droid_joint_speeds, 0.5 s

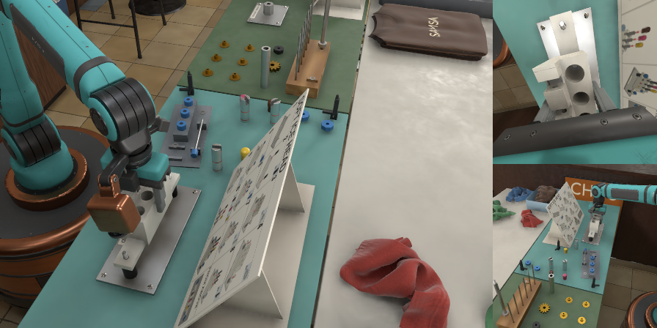R joints 25 7 98 0 75 59, 663 -283 898, 0 0 -100, 99 10 0, 58. Camera 1051 -754 1572, -25 67 -70, 93 36 0

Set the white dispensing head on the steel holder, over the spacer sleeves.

[0.00, 0.00, 0.01, 0.01, -0.01, 0.00, 0.33]
